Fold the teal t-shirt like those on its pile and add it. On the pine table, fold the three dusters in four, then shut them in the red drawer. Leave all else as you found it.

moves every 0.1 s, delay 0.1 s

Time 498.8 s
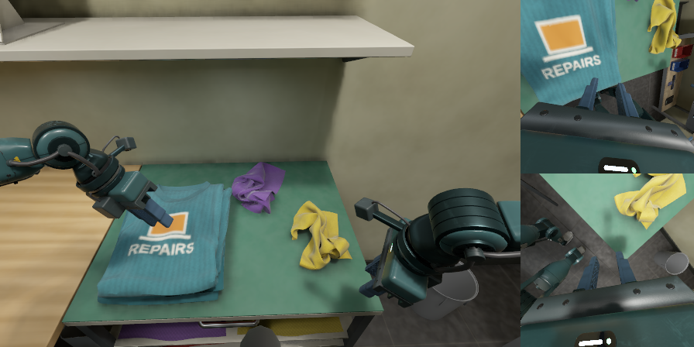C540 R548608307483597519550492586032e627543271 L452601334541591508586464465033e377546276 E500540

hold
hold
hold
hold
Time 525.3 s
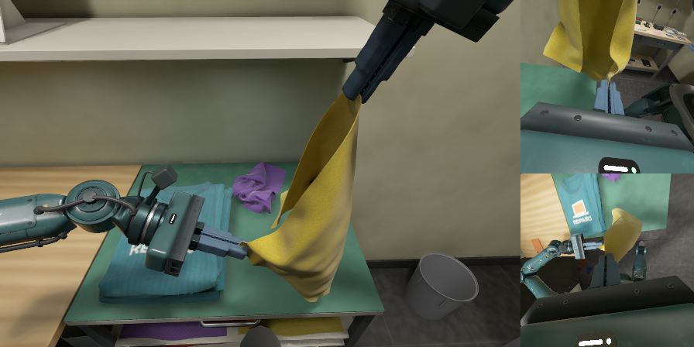C540 R526528316465593512594534505002e608507285 L494585308592539493491502400002e379552278 E500540

R500504498493515502500 L483489500501499508500
R500505498494515502500 L483488500501499509500
R500505498494514502500 L483488500501499509500
R500505498494514503500 L484488499501499509500
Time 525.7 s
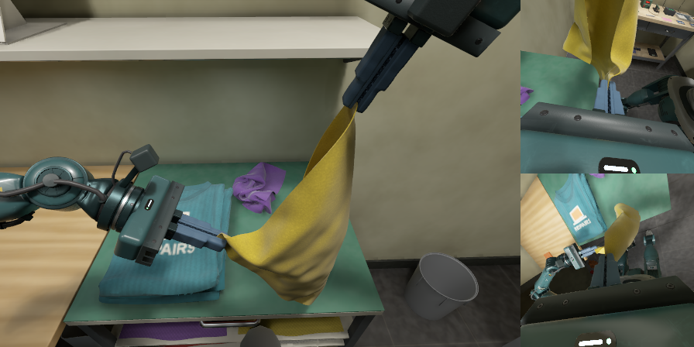C540 R526530315464593510591537481002e609507284 L486580308586551496494502400002e375544274 E500540

R500505497493514503500 L484488500501499509500
R500505497492514502500 L484488500501499509500
R500505498492513502500 L484488500500499509500
R500506497492513503500 L484487499500499510500
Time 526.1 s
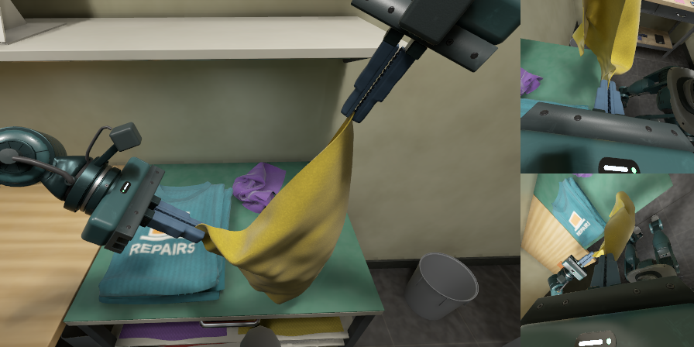C540 R526532314463593507583537458002e610508283 L479575308578563498495503400002e373539269 E500540

R500506497492514503500e505501495 L484486500500499510500
R499507497492514503500e504500495 L485486500500499510500
R499507497492513503500 L485487499500499510500
R499508497492513503500 L485486499500500510500e501487499
